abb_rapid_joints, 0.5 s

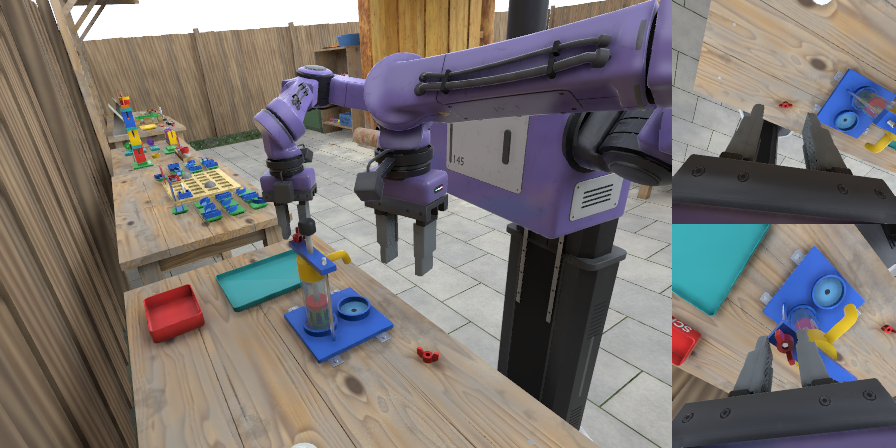R joints 108 43 75 110 -48 -100 37, 461 -133 208, 0 0 -100, -85 52 0, 30. L joints 128 51 67 127 82 99 62, 382 152 263, 0 0 -100, 40 -92 0, 46. Torso joints 713. Base. Camera 616 547 525, -30 -86 -41, -92 37 -10
T_ROB_R: MoveAbsJ [107.7,42.6,74.9,109.8,-47.7,-100.0,36.8], vmax, fine, tool0;
T_ROB_R: g_MoveTo 30.0;
T_ROB_L: MoveAbsJ [127.9,51.0,66.5,126.6,82.4,99.0,62.4], vmax, fine, tool0;
T_ROB_L: g_MoveTo 45.6;
Set_torso [712.9];
Set_base [0.0,0.0,0.0];

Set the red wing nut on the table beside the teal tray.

T_ROB_R: MoveAbsJ [107.3,42.6,74.6,109.9,-48.6,-99.3,36.7], vmax, fine, tool0;
